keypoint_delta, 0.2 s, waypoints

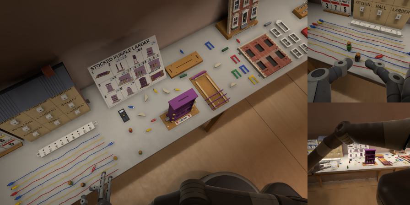R -321 1215 13, -64 47 61, 67 -5 74, 28, tips 0 -27 176, 30 122 159, 0 25 178, -30 123 159. Base. Camera 1300, 0 92 39, 100 0 0

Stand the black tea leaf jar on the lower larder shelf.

R490513509497501496503500503t500500500i500504497m500500500r500503498 B500500500
